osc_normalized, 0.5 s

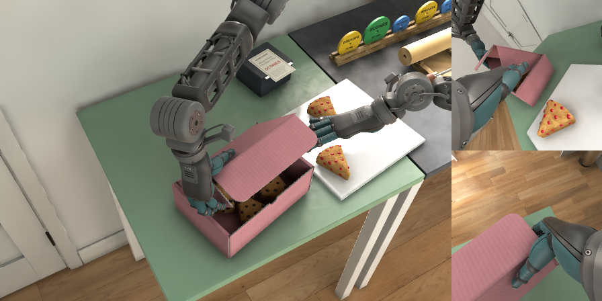R 609 -281 180, -64 21 -74, 76 8 -64, 96, tips 14 -14 122, 21 96 126, 4 106 125, -13 107 122. L 373 -107 109, 14 -14 -98, -52 83 -19, 29, tips 55 -104 74, 26 -143 96, 4 -153 102, -18 -145 97. Base. Camera 1126 -41 1009, -56 -26 -79, -41 91 -1

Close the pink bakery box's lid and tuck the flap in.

[0.038, -0.057, 0.037, -0.151, -0.298, -0.310, -0.76, 0.009, 0.009, 0.002, 0.001, 0.005, 0.004, 0.000, 0.000, 0.000, 0.000, 0.000, 0.000, -0.050, 0.377, 0.308, -0.032, -0.053, -0.063, 0.39, 0.000, 0.000, 0.000, 0.000, 0.000, 0.000, 0.008, 0.003, 0.005, 0.000, 0.000, 0.000, 0.000, 0.000, 0.000]
